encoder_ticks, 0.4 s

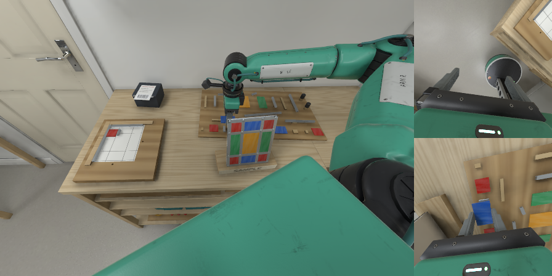R joints 103 66 -109 120 -89 81 -8, 486 -329 94, 0 0 -100, 87 -49 0, 39. L joints 125 83 -99 127 110 -108 47, 384 401 274, 0 0 -100, 0 -100 0, 110. Torso joints 584. Base. Head -28 52. Camera 120 -36 548, 54 -29 -79, -47 -88 0
3223,2799,805,3411,1037,2972,1961,39,3471,2989,927,3492,3299,819,2584,110,584,0,0,2048,1729,2637

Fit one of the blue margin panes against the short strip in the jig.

3218,2620,824,3336,1077,2952,2048,29,3471,2990,928,3493,3300,819,2584,110,584,0,0,2048,1730,2637
